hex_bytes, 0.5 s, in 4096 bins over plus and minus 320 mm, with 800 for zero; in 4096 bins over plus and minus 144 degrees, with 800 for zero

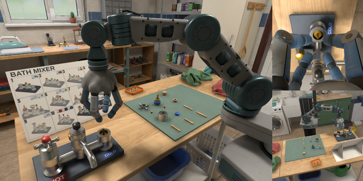R -112 307 487, 0 100 0, -16 0 -99, 38, tips 0 -29 157, 28 0 157, 0 29 158, -28 0 158. Base. Camera 478, 1 41 91, 100 -2 0

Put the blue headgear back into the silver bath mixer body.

9145B37E28007FD818C20800800800800800800800800800800800800800800800
